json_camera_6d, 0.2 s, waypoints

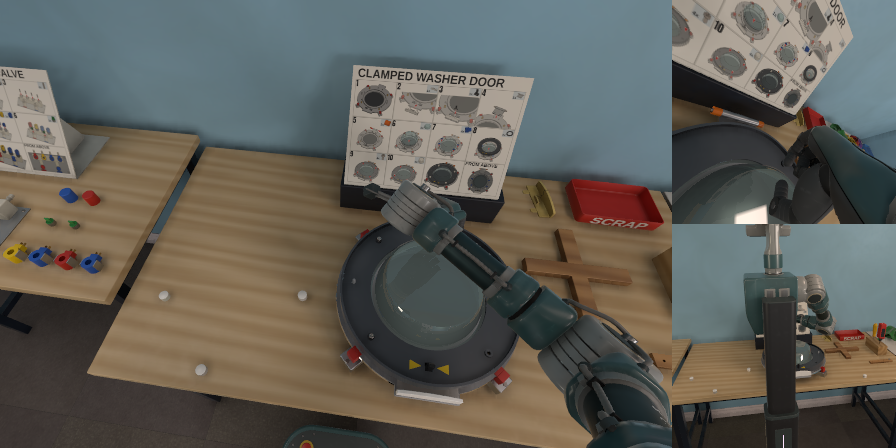R 223 24 740, 22 64 73, 67 -65 37, 9, tips 17 29 106, 18 64 108, 7 43 74, -10 40 66, -21 39 59. Base. Camera 1604, 0 -57 -82
{"arm": {"position": [0.223, 0.024, 0.740], "rotation": [-0.713, -0.407, 0.571, 0.665, -0.649, 0.369], "gripper": 0.009, "thumb": [0.017, 0.029, 0.106], "index": [0.018, 0.064, 0.108], "middle": [0.007, 0.043, 0.074], "ring": [-0.010, 0.040, 0.066], "little": [-0.021, 0.039, 0.059]}, "base": [0.000, 0.000, 0.000]}

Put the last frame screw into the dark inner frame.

{"arm": {"position": [0.232, 0.027, 0.738], "rotation": [-0.706, -0.409, 0.579, 0.671, -0.647, 0.362], "gripper": 0.010, "thumb": [0.017, 0.029, 0.107], "index": [0.017, 0.064, 0.108], "middle": [0.007, 0.043, 0.074], "ring": [-0.010, 0.040, 0.065], "little": [-0.022, 0.039, 0.058]}, "base": [0.000, 0.000, 0.000]}
